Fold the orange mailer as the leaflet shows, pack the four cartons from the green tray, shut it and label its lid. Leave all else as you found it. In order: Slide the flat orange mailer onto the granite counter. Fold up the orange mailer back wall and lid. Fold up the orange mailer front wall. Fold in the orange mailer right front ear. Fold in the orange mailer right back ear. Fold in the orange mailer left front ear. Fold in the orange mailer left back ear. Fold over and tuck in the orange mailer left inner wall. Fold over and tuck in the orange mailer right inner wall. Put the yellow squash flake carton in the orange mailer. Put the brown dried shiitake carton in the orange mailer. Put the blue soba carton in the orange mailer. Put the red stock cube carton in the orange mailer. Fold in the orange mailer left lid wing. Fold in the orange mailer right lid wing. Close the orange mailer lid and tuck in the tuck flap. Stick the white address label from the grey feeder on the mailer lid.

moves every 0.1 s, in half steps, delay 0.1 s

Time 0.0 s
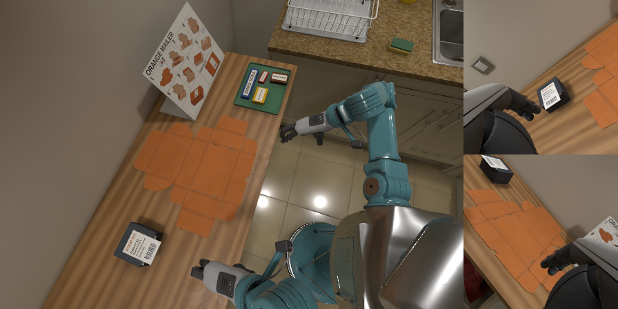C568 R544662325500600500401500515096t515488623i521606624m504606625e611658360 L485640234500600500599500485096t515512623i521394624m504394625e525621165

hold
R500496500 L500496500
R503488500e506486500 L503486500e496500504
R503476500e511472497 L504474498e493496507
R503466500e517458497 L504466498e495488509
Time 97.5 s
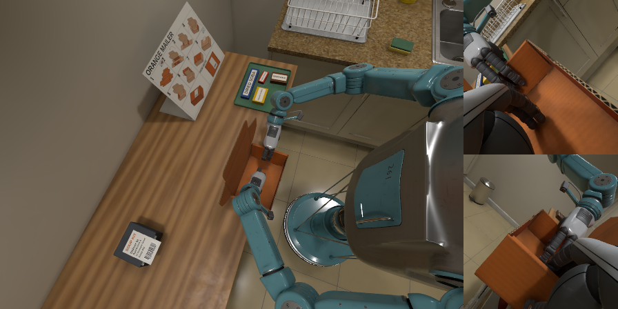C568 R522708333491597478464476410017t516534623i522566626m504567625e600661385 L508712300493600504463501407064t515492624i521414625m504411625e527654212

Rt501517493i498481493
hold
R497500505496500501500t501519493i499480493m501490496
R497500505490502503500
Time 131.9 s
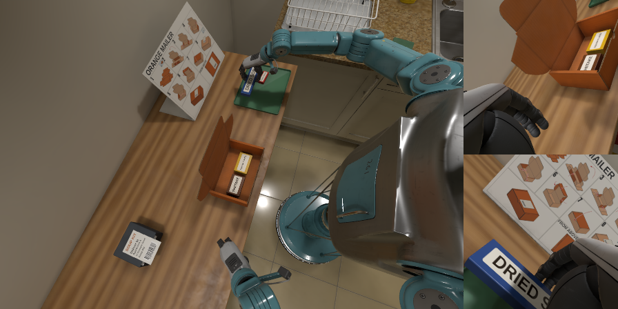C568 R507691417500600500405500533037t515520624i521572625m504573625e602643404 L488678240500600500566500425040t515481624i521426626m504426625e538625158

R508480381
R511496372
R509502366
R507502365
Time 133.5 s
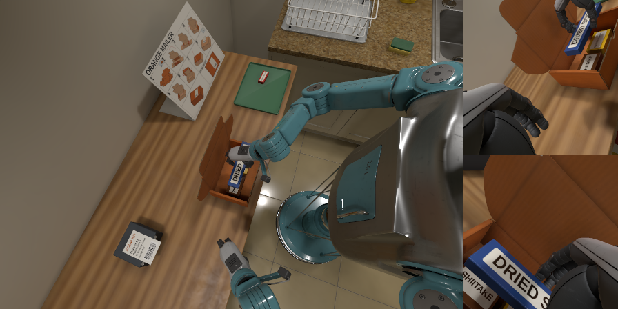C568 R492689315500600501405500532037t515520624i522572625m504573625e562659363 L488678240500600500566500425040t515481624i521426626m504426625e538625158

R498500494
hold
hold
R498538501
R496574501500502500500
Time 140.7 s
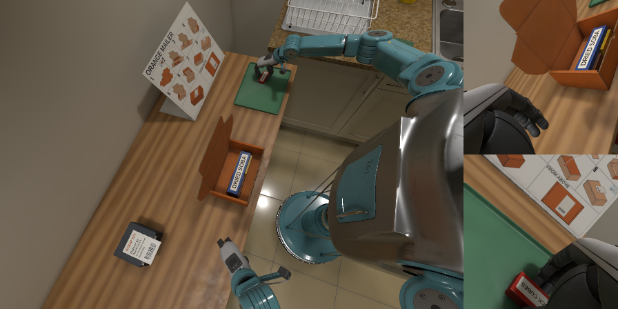C568 R522709437500600500410500544025t515526625i521566625m504566626e611645405 L488678240500600500566500425040t515481624i521426626m504426625e538625158

R493412448
R489418430500498500500
R486434416
R485460400498496501500
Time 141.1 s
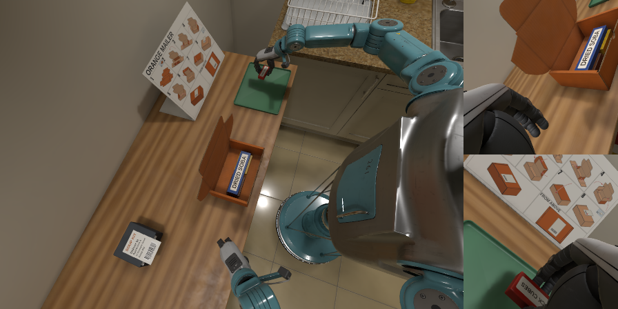C568 R521692427500600501410500543025t515526625i521566625m504566626e615638408 L488678240500600500566500425040t515481624i521426626m504426625e538624158

R481480384498494501500
R480496372499492498500
R478502368499492498500
R479502365500492500500
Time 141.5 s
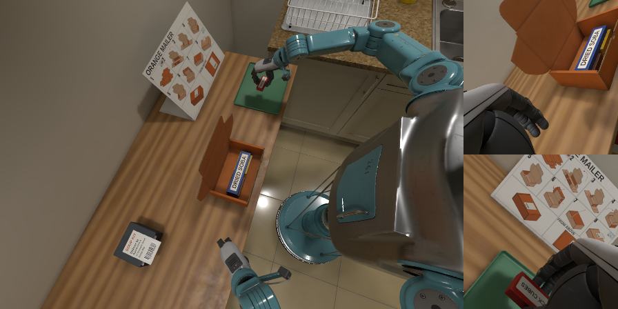C568 R517687404500600500408500540025t515526625i521566625m504566626e612640407 L488678240500600500566500425040t515481624i521426626m504426625e538625158

R479504365498492501500e445538474
R476504367498492501500e434538468
R472504368500492500500
R468504369
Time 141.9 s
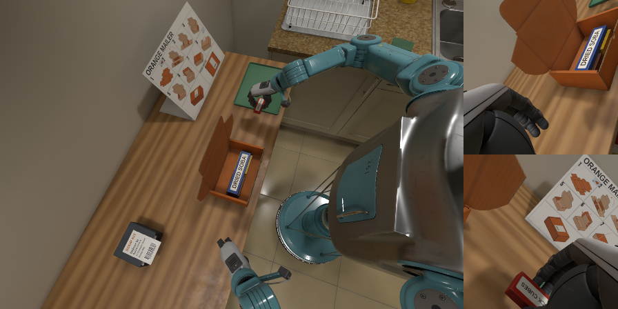C568 R513687376500600500406500535025t515526625i521566625m504566626e600648401 L488678240500600500566500425040t515481624i521426626m504426625e538624158

R464502369500496500500
R458504371
R454504372e409524419
R453504374e413514413
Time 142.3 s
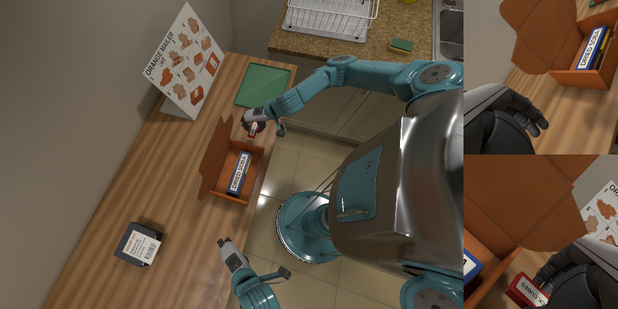C568 R505688348500600500405500532025t515526625i521566625m504566626e582657388 L488678240500600500566500425040t515481624i521426626m504426625e538624158

R453502374e419508405
R454502376e428504402
R459504387e441498408
R474502431
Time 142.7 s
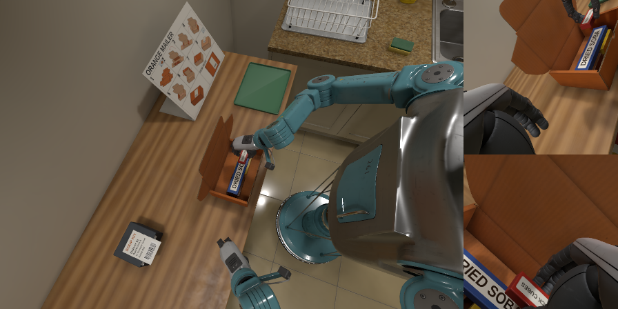C568 R495689322500600500405500532025t515526625i521566625m504566626e565659368 L488678240500600500566500425040t515481624i521426626m504426625e538624158

R491500473
hold
hold
hold
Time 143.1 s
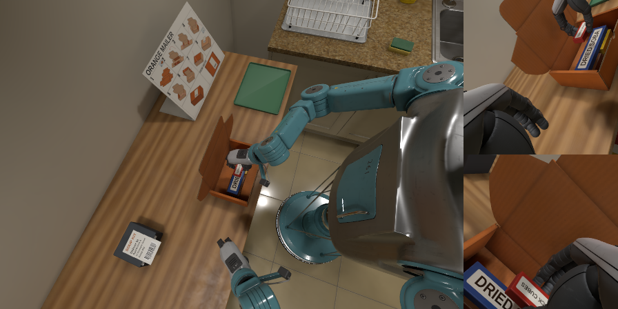C568 R492689313500600500405500532025t515526625i521566625m504566626e560658360 L488678241500600500566500425040t515481624i521426626m504426625e538624158

R497534503
R495566504
R497566503
R498542501t500509498i500495499m500497499
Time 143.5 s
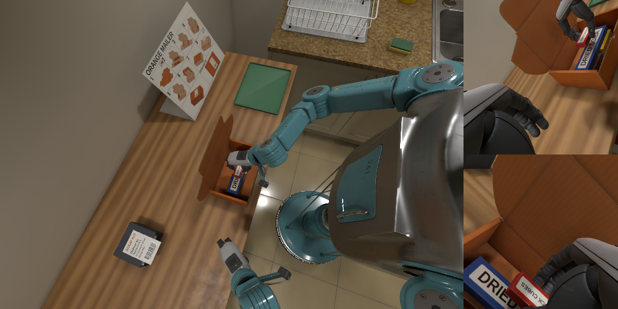C568 R491696313500600500405500532025t515526625i521566625m504566626e562661360 L488678240500600500566500425040t515481624i521426626m504426625e538624158

R500520500t500503500i500498500m500499500
Rt500499500i500501500m500501500
Rt500499500i500501500m500501500
Rt500499500i500502500m500502500
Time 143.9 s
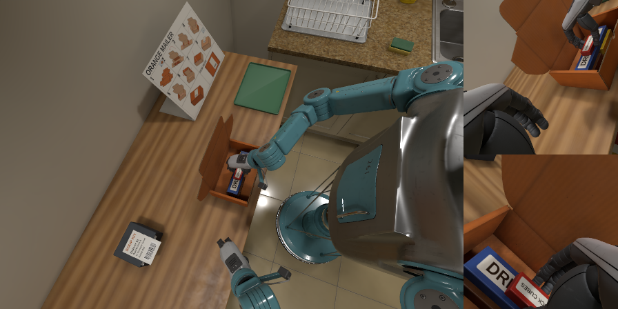C568 R491701313500600500405500532028t515524625i521567626m504567626e564663360 L488678240500600500566500425040t515481624i521426626m504426625e538624158

R500500500t500498500i500502500m500503500
Rt500495500i500505500m500506500
hold
Rt500498499
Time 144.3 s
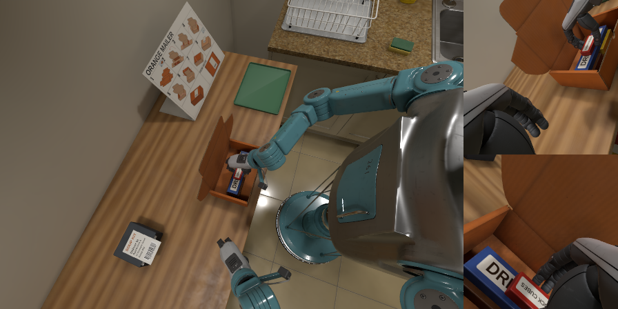C568 R491701313500600500405500532035t515521625i521571626m503572626e564663360 L488678240500600500566500425040t515481624i521426626m504426625e538624158

Rm501500499
hold
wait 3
R510462503494500502500 L499498522517520507500t500495500i500506500m500505500
R523430505490500508500t500502500i500497499m500498500 L496494544534540514500t500492500i500509500m500508500
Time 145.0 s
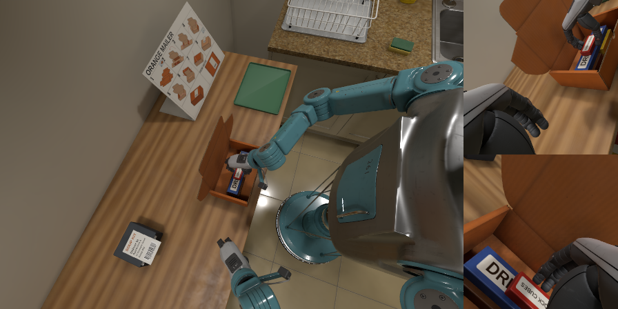C568 R491701313500600500405500532038t515520624i521573626m504573625e564663360 L488678240500600500566500425040t515481624i521426626m504426625e538624158

R542432511480498515500m500499500e531502553 L494492551540548518500t500495500i500503499m500505500
R558458516471496520500t500501500i500498500 L493494549540546518500t501490498i500507498m500503499
R574480524462496526500t500504500i500496500m500496500 L491496549539544516500t500498500i500505500m500503500
R583494527457496529500 L491496549537544517500t500497500i500507500m500505500e485558524
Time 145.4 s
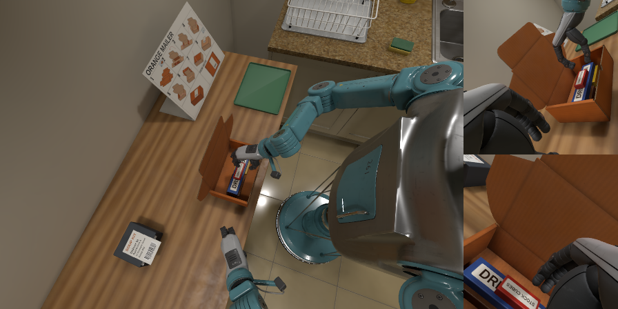C568 R499689315490599487405494531034t515522624i521570625m504572625e571664370 L487677251493596527539527412025t515473624i521433625m504432625e538626158

R568500519466498524500t500504500i500497500m500496500 L493494541533538516500t499499501i500503501
R537500509481498513500t500501500i500499500m499500500 L496496531527528512500t500497500i500504500m500505500
Rt500504499i500497499m500499499 L496496518517518507500t500496500i500504500m500504500
R500502500498500501500t500499500i501500500m500500501 Lt500496500i500505500m500505500
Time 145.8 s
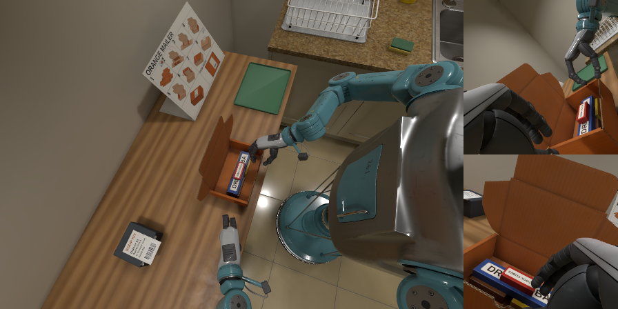C568 R511688318475590465406486531027t515526624i521567625m504568625e592669382 L486675260494586550512551415016t515469624i521439625m504438625e536637163

Rt500503500i500498500m500499500 Lt500496500i500505500m500505500
Rt500506499i500496500m500498500 Lt500496500i500505500m500505500
R500500500t500501500i500501500m500499500 Lt500496500i500506500m500505500
Lt500496500m500505500
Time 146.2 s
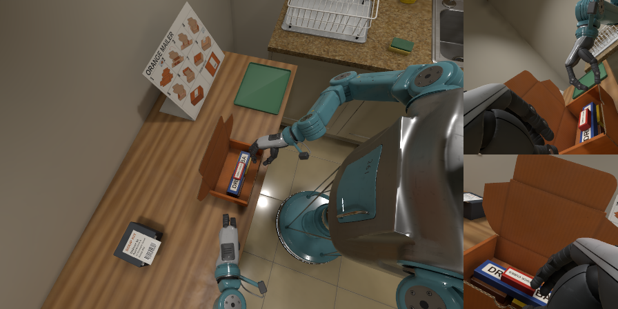C568 R511688318474590464406486532022t515529624i521564625m504567625e592669382 L486675262495585553508553416005t516465624i521445626m504444625e535639164

R500514500t500498501i500501500 L480508505504500501500t500496500m500504500
R500542500t500507499i500494499m500498499 L440520516518502502500t499496500
R500564500t500502500i500497500m500497500 L408530527526504502500t499495500
R500566500t500507498i500497499m500497499e521514493 L395534534528506501500t501491497i499507497m500503498
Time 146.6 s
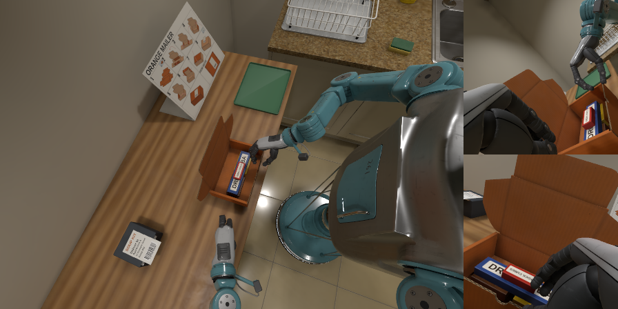C568 R511691318474590464406486531020t515530624i521564625m504566625e594670382 L480677263495582557507558419000t515461625i521449626m504449625e533645168

R500550500t500498501i500502501m500500501e513508495 L397532539522504503500t502481492i499513494m500507497
R500526500t500501501i500498501m500496500e506504498 L402530546513502502500t502487495i499510496m500505498
L419522559507502502500t501495498i499505498m500501500
Rt500503500i500495500m500495500 L451512572501504502500t501499499i499502499m500499500
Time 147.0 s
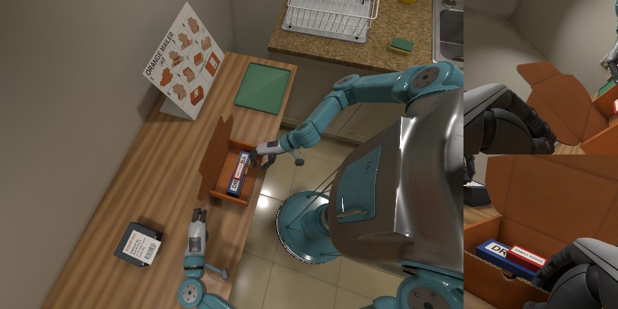C568 R511702318474590464406486532016t515532624i521563625m504564625e597672381 L459683272497571570504570429000t515457624i522450625m504452624e522656192

Rt500504500i500495500m500496500 L481502574498506501500t500499499i500502499
Rt500504500i500495500m500496500 L500496568498508501500
Rt500504500i500495500m500495500 L508498548498506501500
R500502500t500504500i500494500m500495500 L506502517
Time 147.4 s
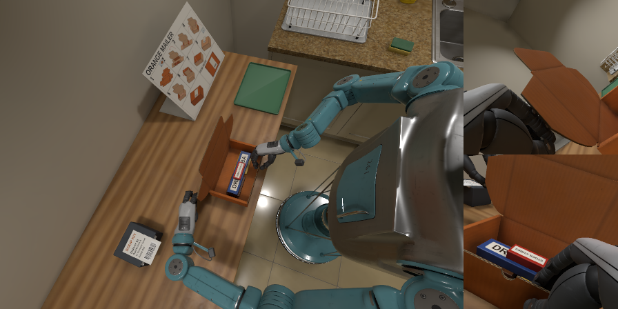C568 R511702318474590464406486532006t515536624i521557626m504558625e597672381 L453684286500570571500571430000t514459624i522449625m504451624e514654211

R500506500t500504500i500499500m500495500 L510508486
R502512499t500502500i500498499m500498500 L522516459500500500500e516510454
R502514499t501512496i499490496m500497498 L534518452500502500500e524514441
Rt502523489i498482492m500493495 L547516463500506500500e527518444
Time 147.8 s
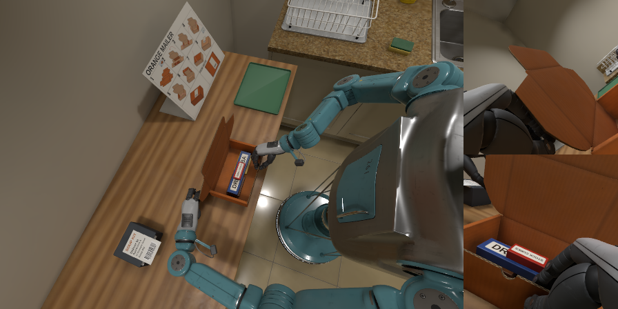C568 R511703318474590464406486532000t516539625i522555626m504553626e597672381 L456686286501571571499571429000t514459624i522449625m504451624e516656208

Rt503530484i498478489m501490494 L553510482500510500500e526516457
L551510493500514500500e517510475
L547508507502516499500e509508490
L543506521502514499500
